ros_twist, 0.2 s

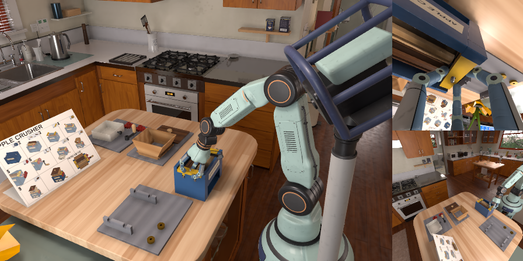R 400 -178 1057, 37 -5 -93, 25 97 4, 37, tips 0 -29 151, 21 13 147, -23 11 147. Base. Camera 194 823 1845, 15 -85 -50, -99 -17 -1

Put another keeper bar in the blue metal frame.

twist: {linear: {x: 0.000, y: 0.000, z: 0.000}, angular: {x: 0.00, y: 0.00, z: 0.00}}
gripper: {position: 0.039}
thumb: {thumb_x: 0.000, thumb_y: 0.000, thumb_z: 0.000}
index: {index_x: 0.007, index_y: -0.002, index_z: -0.005}
middle: {middle_x: -0.007, middle_y: 0.000, middle_z: -0.005}
cmd_vel: {linear: {x: 0.000, y: 0.000}, angular: {z: 0.00}}
